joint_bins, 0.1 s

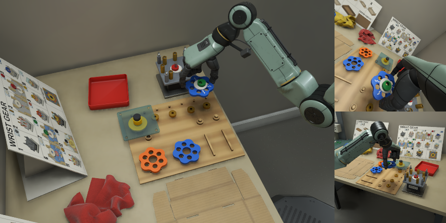R joints 12 16 108 29 -98 -43, 602 2 982, 1 0 -100, 75 66 1, 53, tips 19 7 149, 19 104 150, 8 54 75, -14 52 67. Torso joints 720. Base. Camera 263 716 1786, 34 -53 -77, -85 -52 -2

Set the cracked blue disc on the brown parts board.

125 123 136 128 126 130 83 128 128 128 128 128 128 128 128 128 128 128 128 128 128 128 128
